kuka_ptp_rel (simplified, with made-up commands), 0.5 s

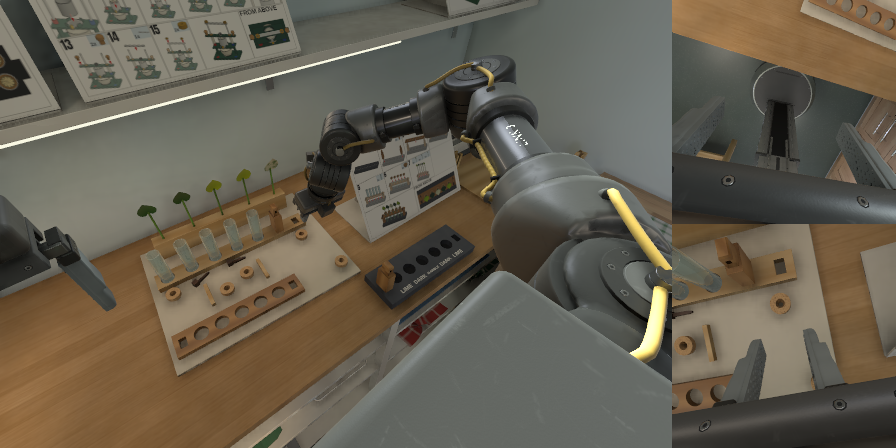R joints 91 50 -113 97 -52 -22 -41, 603 -384 1043, 42 -4 -91, -10 -100 0, 38. L joints 145 11 -113 121 -51 41 -157, 380 75 1348, 0 0 -100, 0 -100 0, 110. Torso joints 919. Base. Head -40 46. Camera 112 -52 1616, 53 -45 -72, -64 -77 0

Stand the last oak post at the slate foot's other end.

R: PTP_REL {A1 -5.21, A2 -16.41, A3 1.12, A4 -29.69, A5 3.79, A6 10.71, A7 -7.71}
L: PTP_REL {A1 -0.07, A2 -0.08, A3 0.00, A4 0.00, A5 0.02, A6 -0.08, A7 0.06}
